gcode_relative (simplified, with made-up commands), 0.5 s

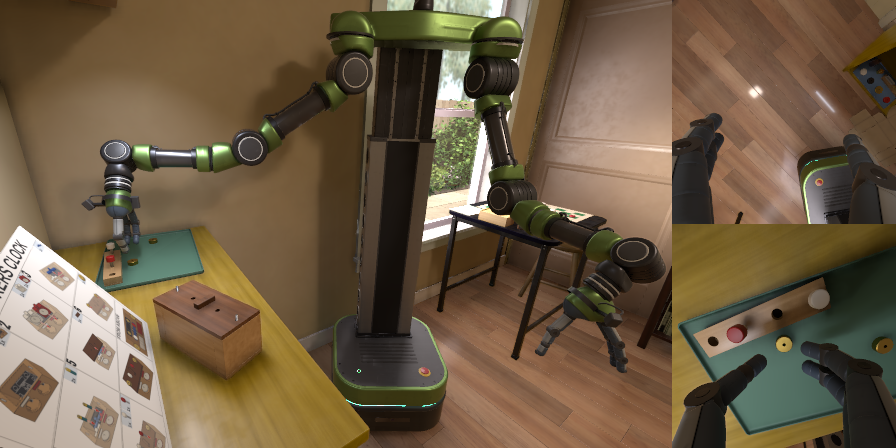R 342 -828 889, -2 -1 -100, -96 -26 2, 37, tips 0 -28 146, 12 26 146, -12 27 147. L 613 281 767, 22 -6 -97, -25 -97 0, 126, tips 0 75 145, 12 -74 147, -12 -74 147. Base. Camera 1159 -273 1258, -94 2 -34, 1 100 3

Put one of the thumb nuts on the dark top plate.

T1 G91 G1 X0.2 Y0.1 Z-22.5 A0.0 B0.0 C0.0 S36.5
